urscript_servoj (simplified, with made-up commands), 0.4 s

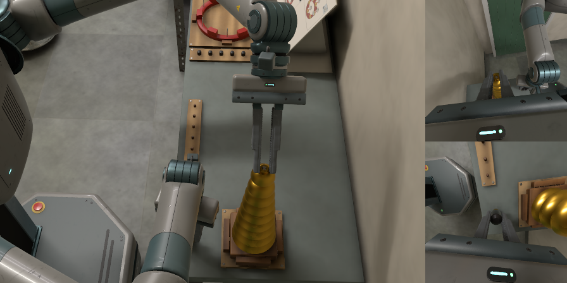R joints 96 32 -105 119 -92 77 11, 511 -118 46, 0 0 -100, 97 -26 0, 30. L joints 103 18 -83 78 -58 64 -31, 661 -111 349, -1 -70 -71, -100 1 0, 18. Torso joints 597. Base. Camera 581 -588 1134, -2 56 -83, 100 3 0
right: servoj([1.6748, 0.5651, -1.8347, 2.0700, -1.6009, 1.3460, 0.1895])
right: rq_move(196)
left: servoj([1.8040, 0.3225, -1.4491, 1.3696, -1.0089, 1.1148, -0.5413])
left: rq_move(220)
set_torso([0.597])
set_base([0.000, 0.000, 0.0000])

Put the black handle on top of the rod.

right: servoj([1.7447, 0.5788, -1.7811, 2.0718, -1.5028, 1.4001, 0.0615])
right: rq_move(224)
left: servoj([1.7904, 0.3247, -1.4540, 1.3778, -1.0173, 1.1034, -0.5435])
left: rq_move(190)
set_base([0.000, 0.000, -0.0001])
